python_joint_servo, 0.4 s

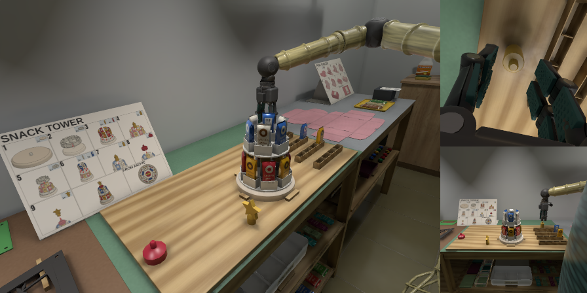R joints 121 71 49 98 -82 -77 -28, 698 -556 895, 0 0 -100, -78 63 0, 48. Torso joints 601. Base. Camera 734 480 1246, 16 -89 -42, -99 -15 -5
arm.servo_j([2.103, 1.238, 0.857, 1.711, -1.433, -1.345, -0.495])
arm.gripper.move(0.048)
torso.move(0.601)
base.move(0.000, 0.000, 0.000)

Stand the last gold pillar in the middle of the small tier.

arm.servo_j([2.076, 1.227, 0.840, 1.709, -1.440, -1.301, -0.489])
